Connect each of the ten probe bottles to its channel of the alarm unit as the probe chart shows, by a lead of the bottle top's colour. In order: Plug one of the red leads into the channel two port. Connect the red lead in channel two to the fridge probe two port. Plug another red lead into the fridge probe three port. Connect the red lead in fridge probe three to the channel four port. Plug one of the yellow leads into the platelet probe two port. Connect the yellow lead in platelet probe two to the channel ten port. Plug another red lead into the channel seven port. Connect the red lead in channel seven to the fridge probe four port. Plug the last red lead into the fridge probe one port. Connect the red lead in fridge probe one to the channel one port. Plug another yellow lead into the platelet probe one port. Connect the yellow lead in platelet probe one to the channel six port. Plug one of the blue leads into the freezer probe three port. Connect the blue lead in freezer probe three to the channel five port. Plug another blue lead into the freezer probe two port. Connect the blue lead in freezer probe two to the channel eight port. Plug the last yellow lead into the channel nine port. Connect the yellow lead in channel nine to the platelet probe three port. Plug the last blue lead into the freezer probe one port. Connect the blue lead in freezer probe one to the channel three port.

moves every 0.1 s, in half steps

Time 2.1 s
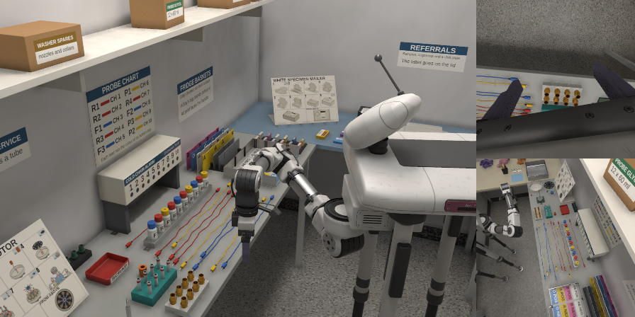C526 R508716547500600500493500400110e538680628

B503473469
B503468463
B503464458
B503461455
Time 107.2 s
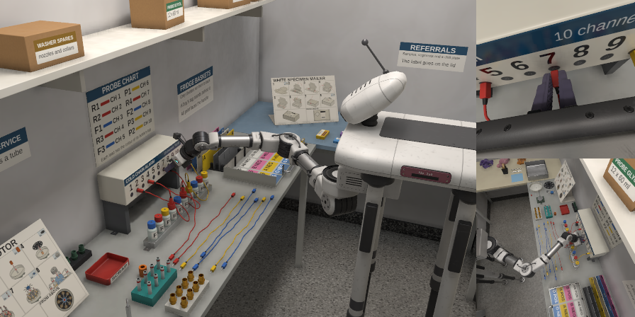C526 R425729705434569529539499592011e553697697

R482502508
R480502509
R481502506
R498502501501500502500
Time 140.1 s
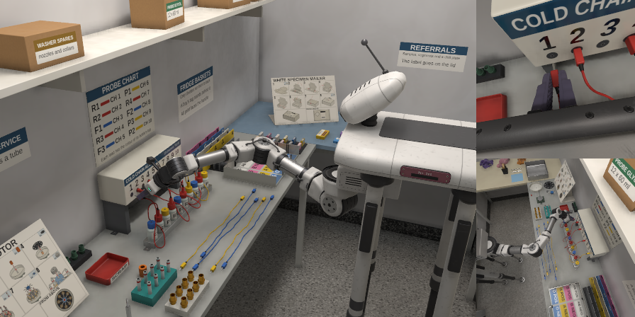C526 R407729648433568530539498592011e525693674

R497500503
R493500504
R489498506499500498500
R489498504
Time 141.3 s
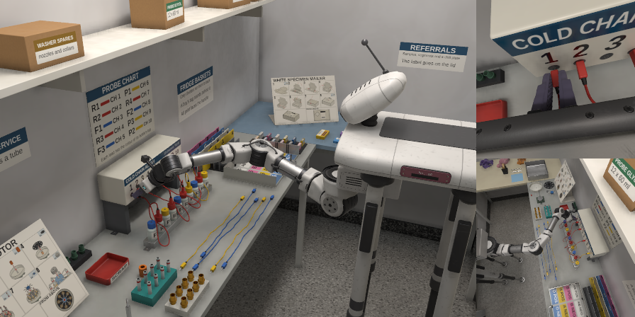C526 R402729650434569529539498592011e522694671

R482502508
R480502509
R482502508
R478502510
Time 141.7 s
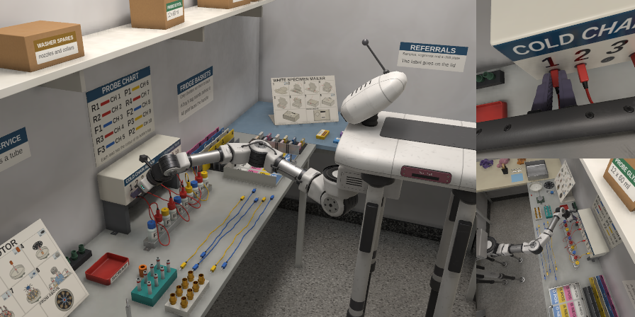C526 R401729650435570529539498592011e521694670

R498504501500500500500
R498504501501500504500
hold
hold
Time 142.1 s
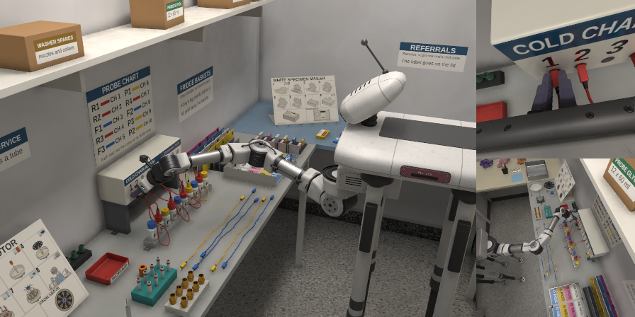C526 R401729650434569530539498592011e522694670

hold
hold
R500502500
hold
hold
hold
R500500500
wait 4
R500500500500500500515
hold
hold
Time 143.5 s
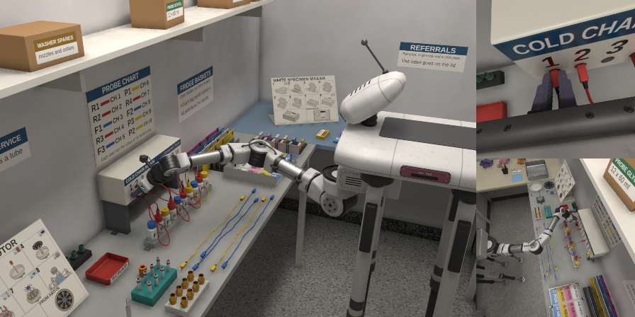C526 R401729650434569530539498592011e522694670

hold
hold
hold
R508490497
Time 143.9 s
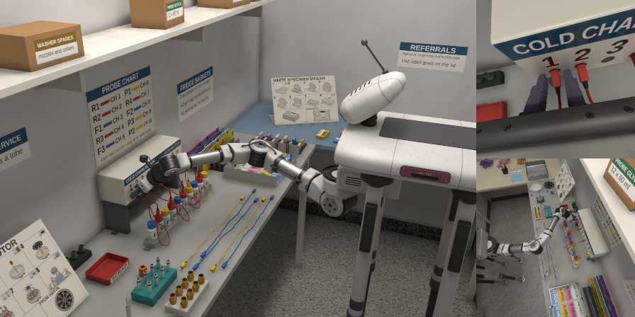C526 R401729650434569530539498592026e522694670

R523470492499502503500
R540450482491510499500
R555438469476524491500
R563442455466534486500
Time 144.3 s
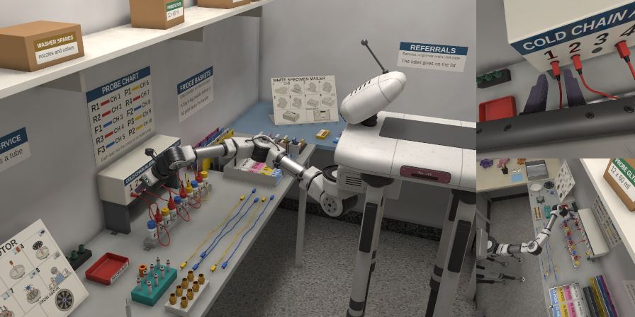C526 R409719646437572529547505588026e524689671

R565462442461540484500
R565482431458544483500
R563502424458544483500
R560516421458544483500
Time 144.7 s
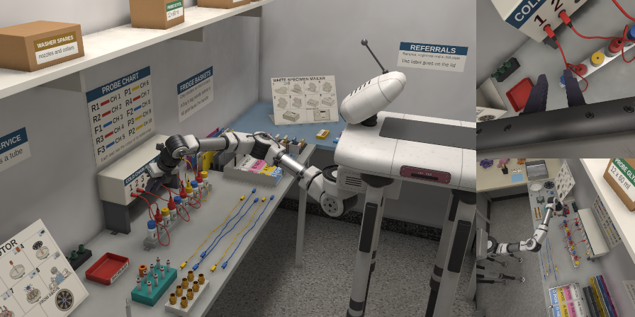C526 R422714632454586522572522565026e523685668

R556528422458544483500
R554536424458544483500
R554546429457544481500
R551554432456544481500
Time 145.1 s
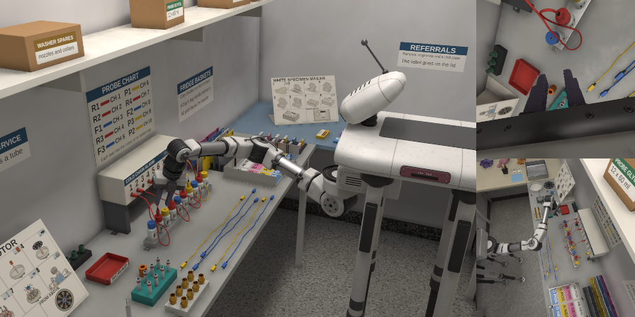C526 R434722616470595506591527531026e521689667

R548562437456544483500
R546568442458542483500
R543572447458542483500
R539578453458544483500
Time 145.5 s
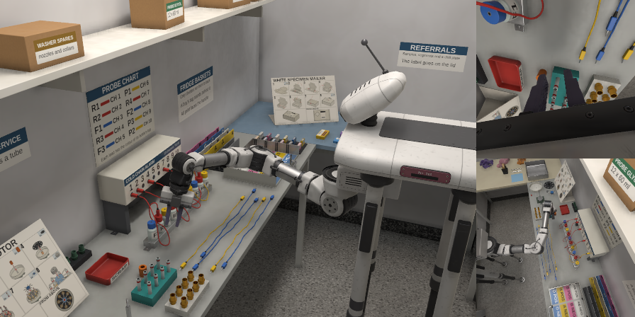C526 R444736604480597484598519492026e521702672

R534582459458544483500
R530586464461538486500
R524588473471528491500
R519582481483516493500
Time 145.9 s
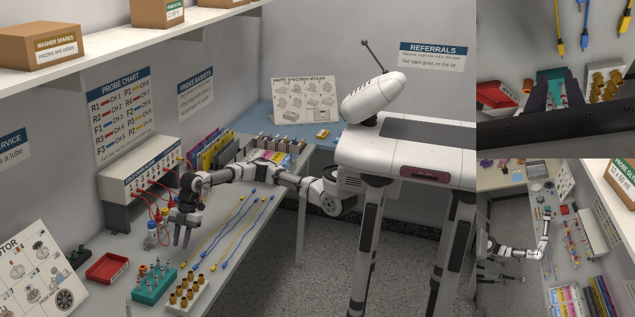C526 R450755596482592465592504462026e525718678

R511564488492506496500
R502542495e504530501
Re502516499
R500504500
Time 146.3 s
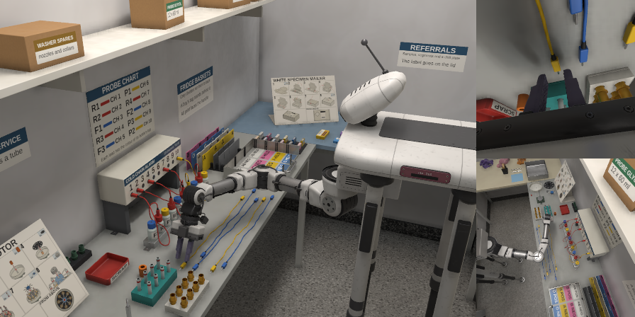C526 R451764594482591462591501459026e527725679

hold
hold
R503518501
R505534502501500497500
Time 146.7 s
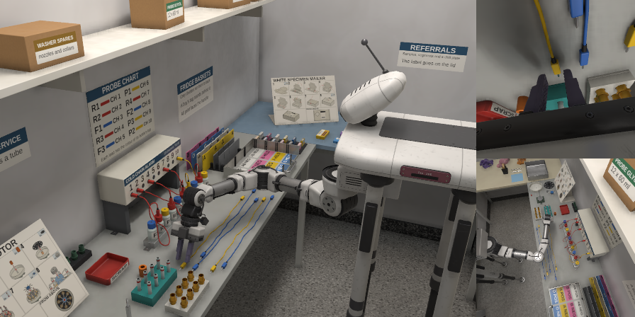C526 R452767595482591462591501459026e527726679

R504536501
R502526499
R502514499
R500504500
R500504500
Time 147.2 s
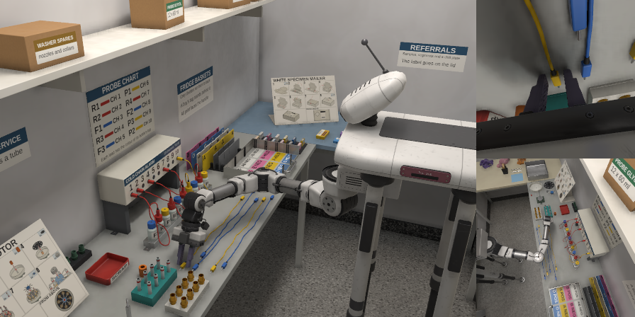C526 R452771595483591462591500459026e527728679

hold
R500504500500500500474
hold
hold
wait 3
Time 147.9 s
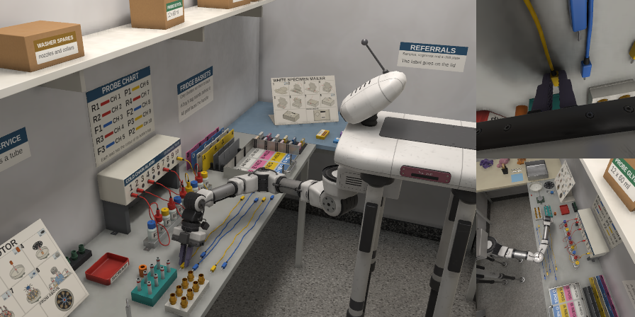C526 R452771595483591462591500459011e528729679

R500500500
R500478506504498501500
R501448515509496501500
R503428520523486505500
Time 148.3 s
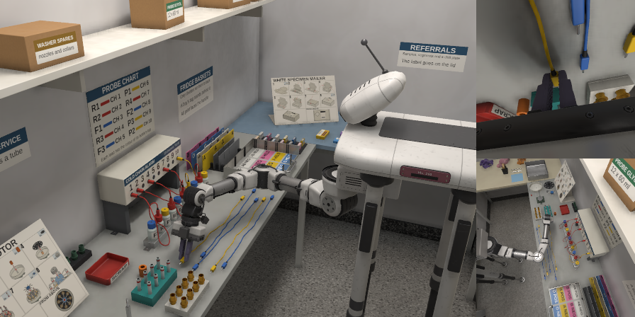C526 R453764597483593466592503462011e527725679

R503424527537474510500
R503426533544470512500
R502430537549470513500
R503432541549468513500
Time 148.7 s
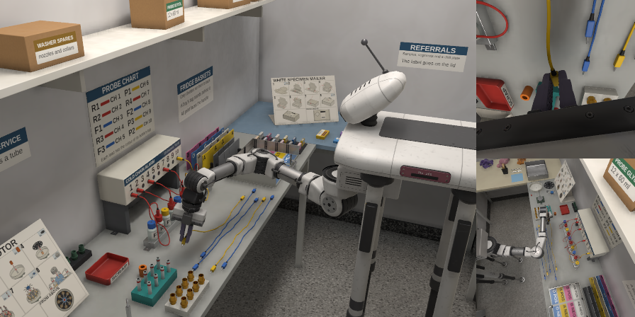C526 R453748604479598494597521487011e524706676

R504434543549468513500
R503438547549468513500
R502440550549470513500
R501442552549470513500
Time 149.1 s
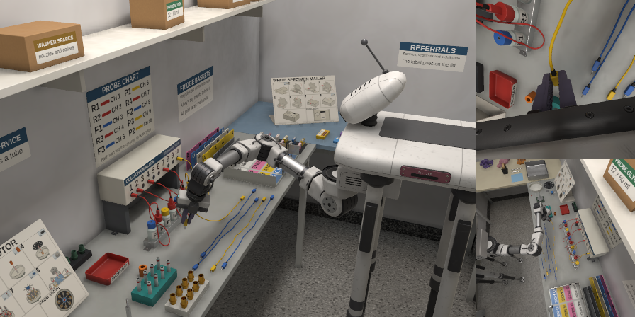C526 R454734614467592522594529519011e526689674

R498444556549468513500
R497448558546468512500
R495452559546470512500e529476516
R490454563549470513500e527494523
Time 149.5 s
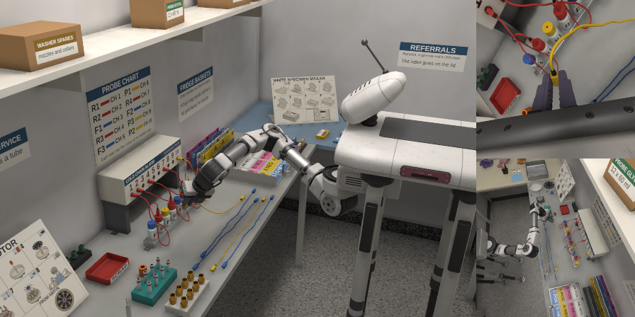C526 R453723627452577543583524550011e532679675

R487458566549470515500e529504530
R480462566548468515500e534504533
R476468565547468514500e536510536
R464472569546470512500e536514536
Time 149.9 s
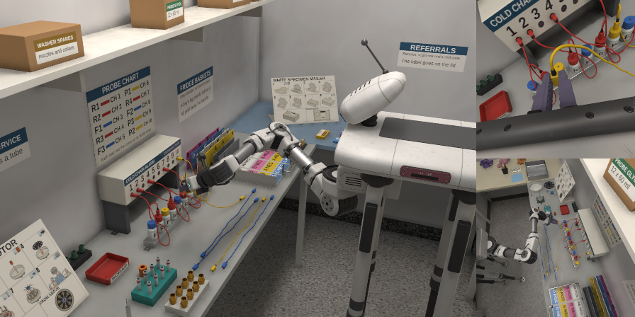C526 R448715641434553553567508574011e540680682

R454480569540474512500e536496526
R444494559526484508500e521494512
R440510546e498506501
R441540531
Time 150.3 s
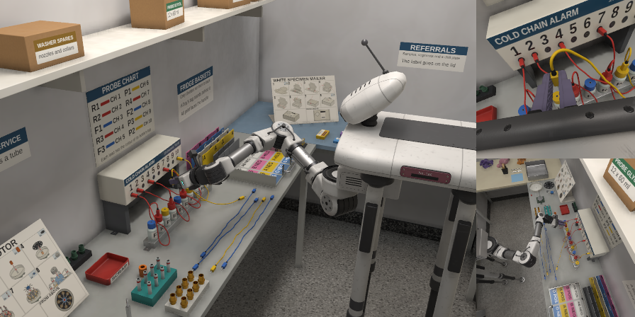C526 R436715654427542554559498581011e543681686

R449564517
R464582506
R477588501
R489574498
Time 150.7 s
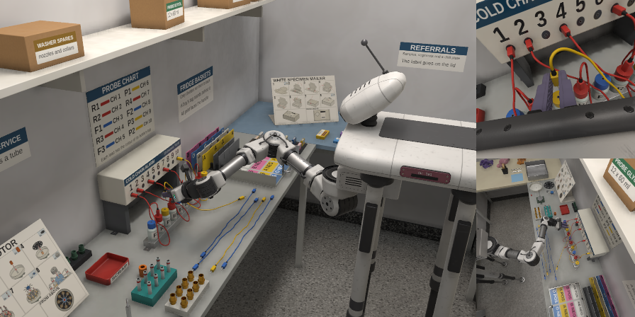C526 R430730655427542554559498581011e537691685

R497552497
R501526497
hold
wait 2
R497502499
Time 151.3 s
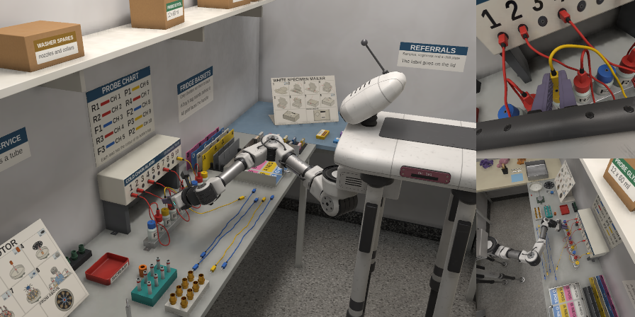C526 R429737655427542554559499581011e536694685

R497506497
R496510493497498499500
R494510494
R497508497
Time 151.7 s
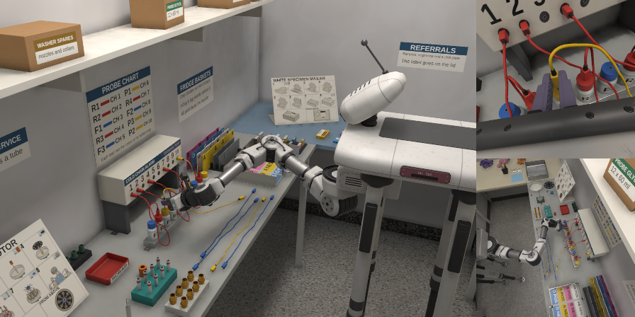C526 R428739654427543553558499581011e535696685

R500510500e497498497
R500512500
R500512500
R500514500
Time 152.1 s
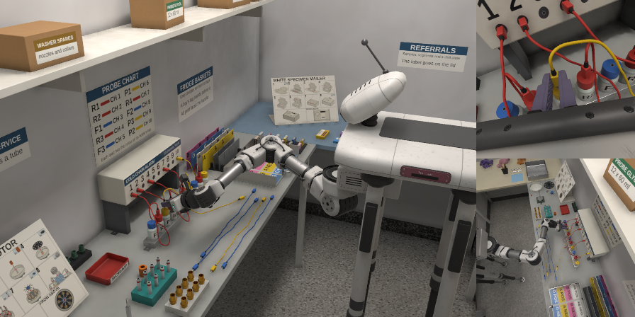C526 R428741654427542553558499581011e534696684

R498516501
R498518501
R498516501
R498520501
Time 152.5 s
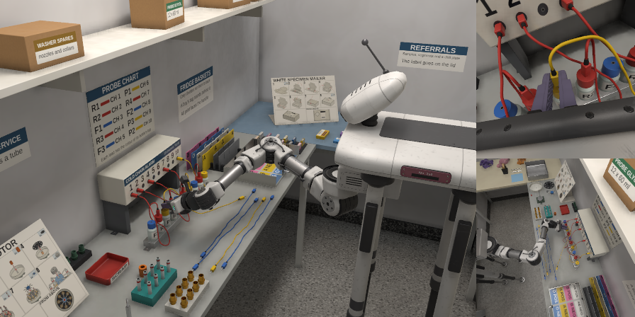C526 R428742654426542553558499581011e534697684

R498524501
R498528501
R498530501
R498530501
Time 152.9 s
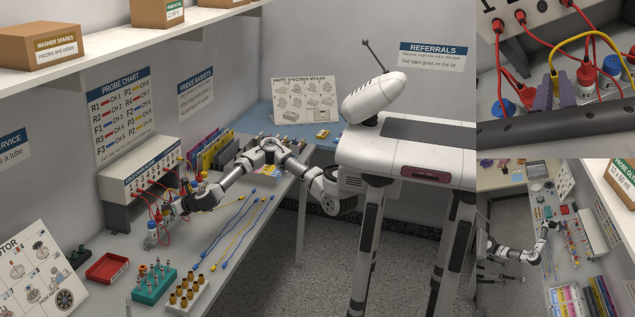C526 R428743654426541554558499581011e534698684

R498534501
R496504501499500498500
R498506501498500494500
hold
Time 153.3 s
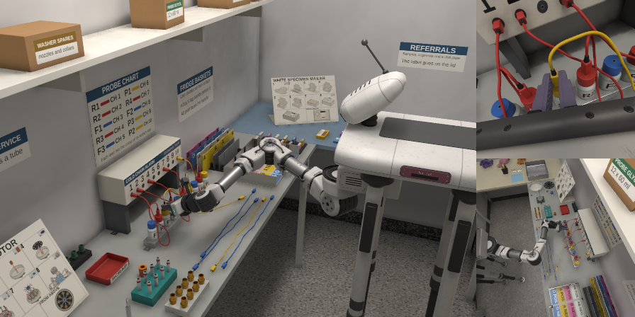C526 R428743654426541554559499581011e534698684

hold
hold
hold
R500502500500500500500
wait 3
R498502501500500500515
hold
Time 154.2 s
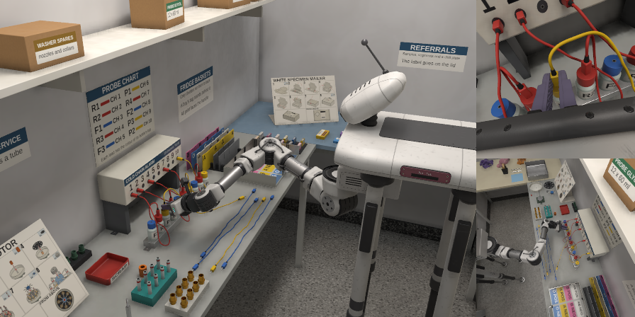C526 R428743654426541554558499581011e534698684

hold
hold
hold
hold
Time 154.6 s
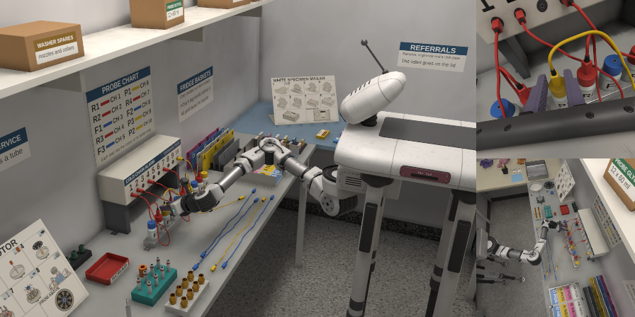C526 R428744654426541554558499581026e534698684

R503498497499500498500
R517488488497502497500
R535474478497506497500
R550462472493522498500
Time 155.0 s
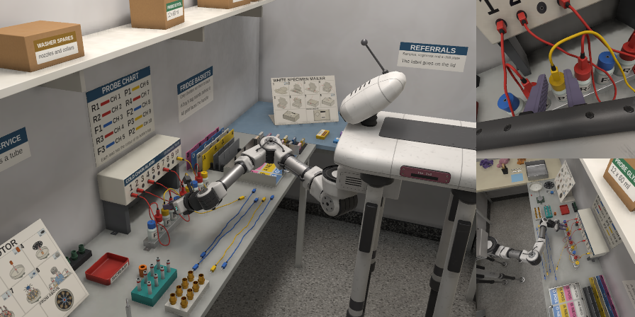C526 R433740651429543556562499579026e534696684

R559456476491540499500
R563464493489550498500e474476469
R565476516489552498500e487462473
R563486542489554498500e497470484
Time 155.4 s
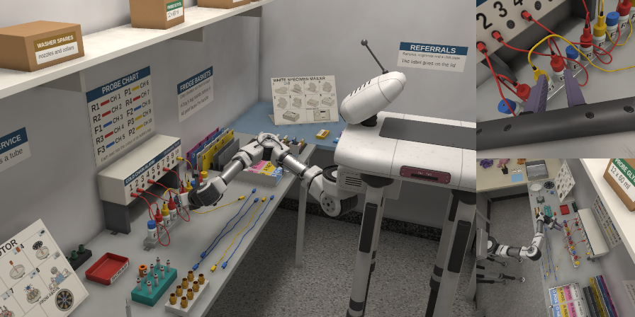C526 R447733651452549573585505553026e530691679

R560494558489558498500e503470490
R556502565489560498500e508466493
R555502568489560498500e511466494
R553504569487558498500e514466497
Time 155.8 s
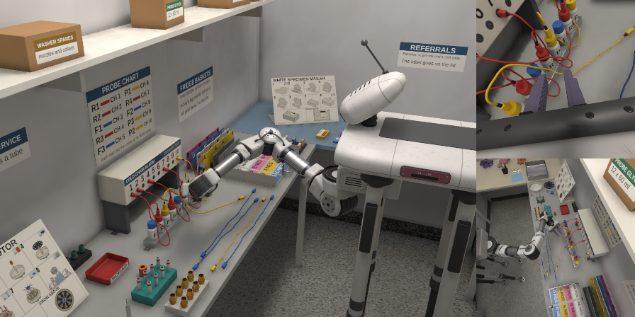C526 R458733663482556581598507517026e532684677

R553504569487558498500e516478505
R555504568487558498500e516490509
R557504567489558498500e520486510
R557504563489558498500e521476506
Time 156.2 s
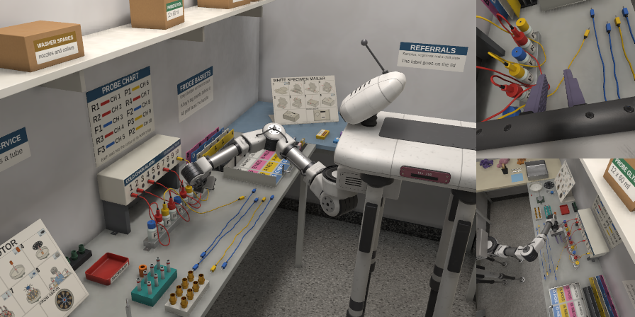C526 R471734679521564574595505469026e536680679

R561504560489556498500e523476507
R560510553487554498500e525484511
R557518548489552498500e522494514
R547534539491540499500e517510519
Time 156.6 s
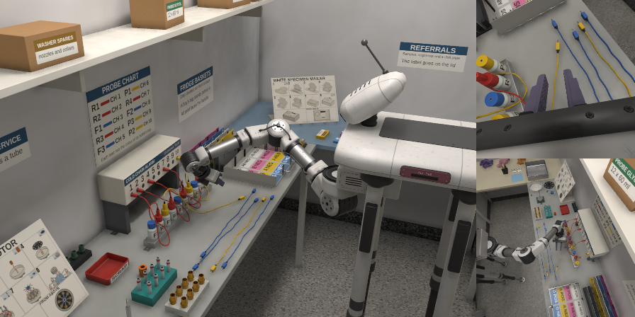C526 R483736690547569555576500435026e541677681

R537548528494526500500
R524552515497514499500
R511544507
R503528501
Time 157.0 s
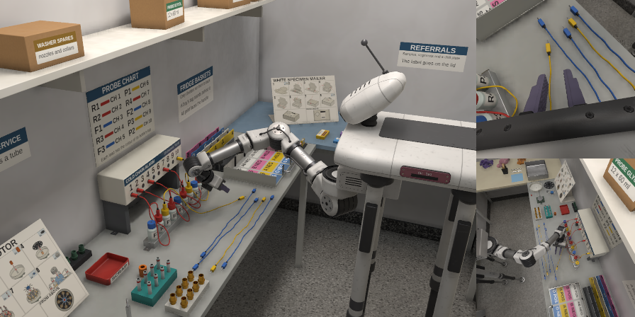C526 R488747693552570549569499428026e542681685

hold
hold
hold
R516518522492500509500
R533536546485502518500
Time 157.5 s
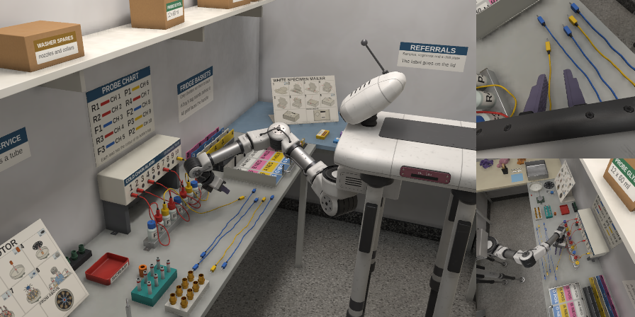C526 R488747693551571549570499428026e544682687

R542546562482504521500
R540548560482506521500
R535546552485504518500
R529538543488502515500
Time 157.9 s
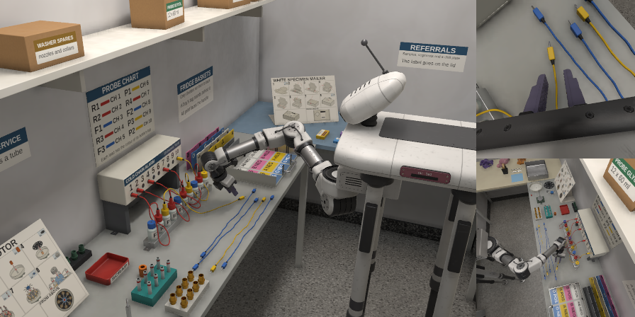C526 R497759707540584537567500426026e560685696

R523528530
R518520521
R519518519
R522520522
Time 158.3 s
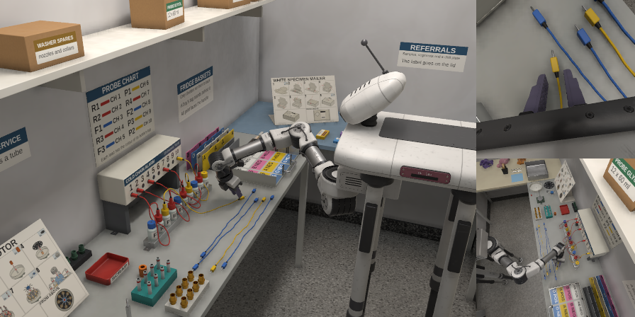C526 R502764713537586534567500426026e566687699

R519524519
R515528512
R508526506
R503518503
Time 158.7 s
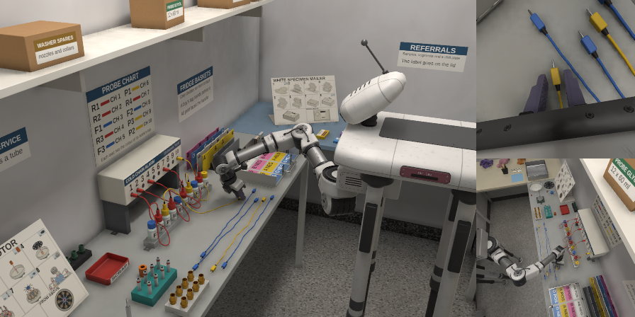C526 R505769716537586534567500426026e569689701

R501510502
hold
hold
R500504500498500501474
